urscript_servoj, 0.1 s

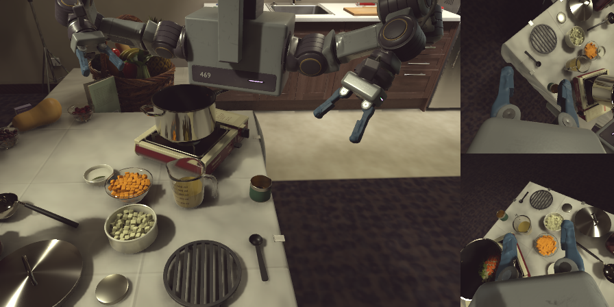R joints 142 87 80 122 64 -38 86, 341 -246 390, 41 70 -58, 89 -45 9, 72. L joints 157 65 49 101 69 -37 100, 405 305 367, 39 -43 -81, -57 -81 15, 72. Torso joints 553. Base. Camera 971 271 669, -78 -24 -57, -30 95 1
servoj([2.4721, 1.5185, 1.3887, 2.1329, 1.1157, -0.6689, 1.5000]) # right
rq_move(0) # right
servoj([2.7395, 1.1400, 0.8567, 1.7579, 1.2007, -0.6381, 1.7525]) # left
rq_move(0) # left
set_torso([0.553])
set_base([0.000, 0.000, 0.0000])

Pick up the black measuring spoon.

servoj([2.4715, 1.5162, 1.3881, 2.1321, 1.1151, -0.6690, 1.5005]) # right
servoj([2.7409, 1.1426, 0.8569, 1.7591, 1.2009, -0.6367, 1.7521]) # left
set_base([-0.013, 0.025, -0.1188])
